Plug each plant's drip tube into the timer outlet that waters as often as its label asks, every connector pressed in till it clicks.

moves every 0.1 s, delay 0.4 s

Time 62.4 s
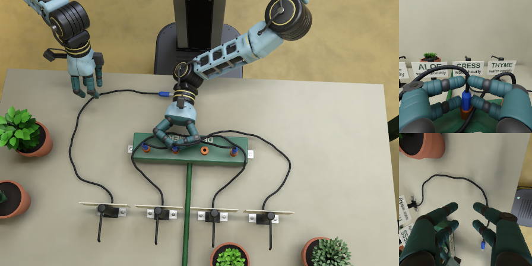C574 R429738350499594466504534594025t519479631i519521631m481521631r481479631e381698426 L486741306483502401401499517012t519514608i519486607m481485607r481518608e556697378

Lt500498500r500501501
hold
Rt500497501i500503501m500503501r500497501 Lt500499500
Rt500485503i500514503m500515503r500485503
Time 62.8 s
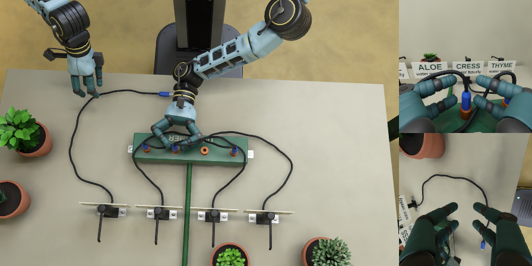C574 R429738350499594466504534594025t519479631i519521631m481521631r481479631e381698426 L486741306483501401401499517025t519521609i519480609m481480609r481521609e556697378

Rt500469503i500531503m500531503r500469503 Lr500499500
Rt500462500i500539500m500539500r500461500
Rt500468497i500534498m500534497r500466497
Rr500479496 Lr500499500
hold
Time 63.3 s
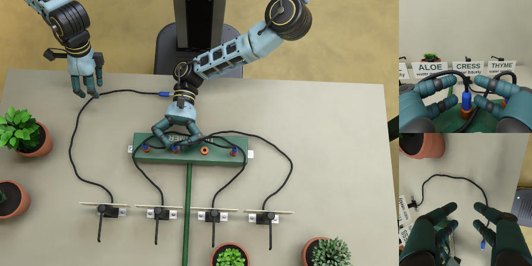C574 R429738350499594466504534594040t519471633i519527633m481527633r481473633e381698426 L486741306483501401401499517023t519520609i519480609m481481609r481521610e556697378

Rm500504499 Lr500499500
Rt499500500i500500499m500500499r500500499 Lt500501500i500499500m500499500r500501500
R504499501t500512500i500489499m500488500r500511500 L503497508500499501500m500498500
R508499502m500488500r500512500 L505493518501499502500
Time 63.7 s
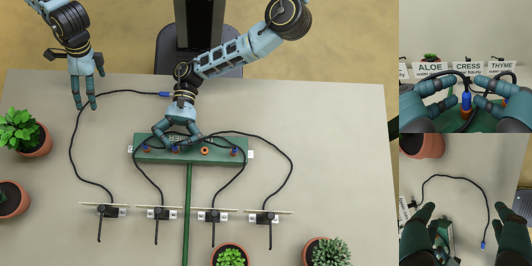C574 R429738350499594466504534594112t519435631i519564632m481564632r481436632e381698426 L486741306483501401401499517023t519520609i519480609m481481609r481520609e556697378

R514499503t500511500i500489500m500488500r500512500 L507488527505495506500t500501500m500499500r500501500
R519499505t500510499i500489499m500489499r500511499 L508484530511490512500
R522500505501500500500t500511498i500489499m500489499r500511499 L509482527515485517500
R524500505t500511494i500489496m500489494r500511494 L510482523518482520500
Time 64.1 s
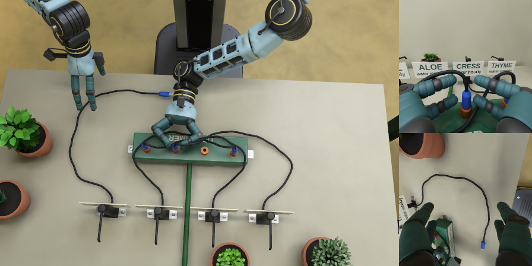C574 R430738350499594466504534594099t519443632i519558632m481558632r481442632e381699426 L486740308484502401401498516025t519520609i519479609m481479609r481520609e557696378

R524500505t500514486i500487488m500487487r500513487 L511484518519481522500
R524500505501501500500t500516483i500483482m500483482r500517482 L513485516519481522500
R525501505t500513486i500485484m500486485r500514485 L515485514519481522500
R525501505t500510490i500489488m500489489r500510489 L517486513519482522500
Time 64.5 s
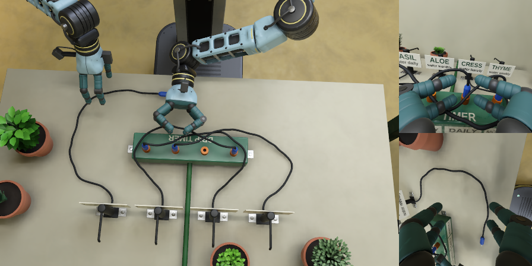C574 R437738351499594467504533594070t519458628i519544629m481543629r481457629e384701422 L490735318498517402402478498026t519521609i519479609m481479609r481521609e560695377

R524501505501500500500t500508495i500491493m500491493r500508493 L519487512519482522500
R524502505502500500500t499500500i500499499m500499499r500501499 L522489511519481522500
R524502505t500505497i500491495m500491495r500509495 L525489511519481521500
R524503505502500500500t500503499i500498498m500498498r500502498 L528491511519481521500
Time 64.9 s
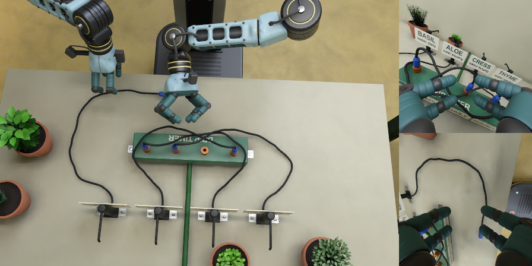C574 R444738352498595468505532594039t519473612i519529613m481528613r481472613e387704417 L494731322510537408412460474026t519521609i519479609m481479609r481521609e563695378

R524504505t501502498 L531492512518482521500
R524505505502501500500t501503499i500495498m500495498r500505498 L534494512518482521500
R523506505502501500500t500500501i500499500m500499500r500501500 L539496513518482521500
R523507505t500500501m500500501r500501501 L544498513518482520500
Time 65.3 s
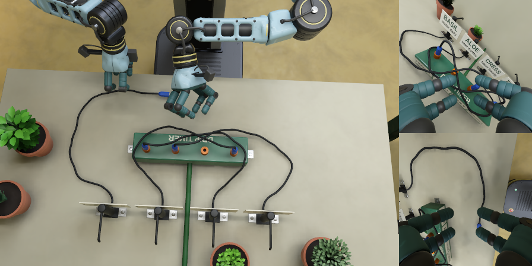C574 R451739354498595469505531595027t518478609i519522609m481521609r481478609e392707412 L501728326516560421432449447026t519521609i519479609m481479609r481521609e569697378

R522509505502500500500i500501501 L550500513518483520500
R522510505r500499501 L555503514517484519500
R520512504502500500500 L560506515516485517500
R518514504 L563509517514487515500
